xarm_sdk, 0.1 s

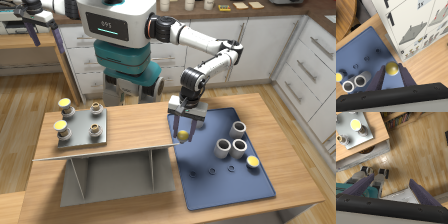R 259 -259 232, 0 0 -100, 0 -100 0, 128. L 435 469 138, 12 2 -99, 7 -100 -1, 48. Base. Camera 928 560 837, -63 -20 -75, -35 93 5
right.set_servo_cartesian([259.2, -259.3, 232.1, -180.0, 0.0, 0.0])
right.set_gripper_position(850)
left.set_servo_cartesian([435.2, 468.6, 137.5, -179.5, -7.0, 4.2])
left.set_gripper_position(318)
base.move(0.0, 0.0, 0.0)

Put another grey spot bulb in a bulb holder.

right.set_servo_cartesian([259.3, -259.2, 232.1, -179.9, 0.0, 0.0])
left.set_servo_cartesian([441.2, 416.9, 139.6, -180.0, -6.8, 4.2])
left.set_gripper_position(259)
